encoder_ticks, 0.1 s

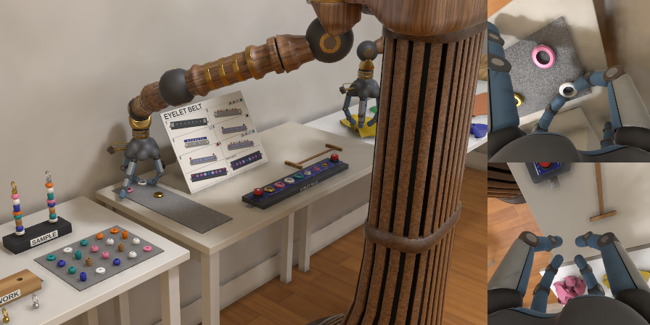R joints 107 90 -122 137 65 -69 103, 318 -497 146, 0 0 -100, 37 -93 0, 42, tips 0 -31 179, 31 1 179, 0 31 179, -31 0 179. L joints 31 71 -106 60 80 -67 -132, 801 249 7, 0 0 -100, 97 25 0, 30, tips 0 26 162, 142 0 161, 0 -23 162, -142 0 161. Torso joints 480. Base. Camera -726 1727 942, 55 -75 -38, -81 -59 1
3267,3076,657,3609,2788,1269,3221,42,0,-31,179,31,1,179,0,31,179,-31,0,179,2403,2855,840,2731,2963,1290,543,30,0,26,162,142,0,161,0,-23,162,-142,0,161,480,0,0,2048

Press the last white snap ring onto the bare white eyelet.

3267,3076,657,3610,2788,1269,3221,41,0,-30,178,31,1,179,0,31,179,-30,0,179,2420,2871,848,2759,2963,1272,551,15,0,23,161,138,0,164,0,-20,160,-135,0,167,480,0,0,2048
